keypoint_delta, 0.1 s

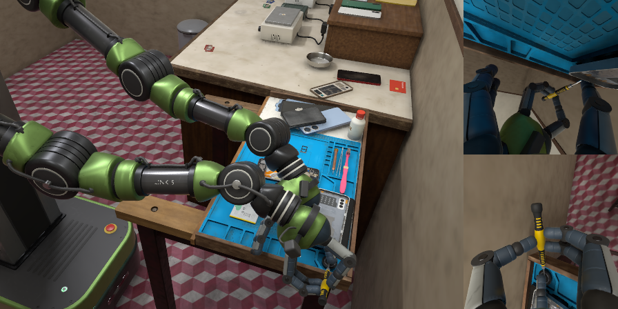R 174 573 325, 38 74 -55, -86 50 8, 8, tips 0 -13 128, 12 12 130, -12 11 130. L 132 586 411, -10 56 -82, 99 16 -1, 126, tips 0 75 146, 12 -74 147, -12 -74 147. Camera 621, 1 64 77, 100 -2 0

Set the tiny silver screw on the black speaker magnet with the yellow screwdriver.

R498497495490505499503497499t500508496i500493497m500493496 L500501500499500499500499500t500500500
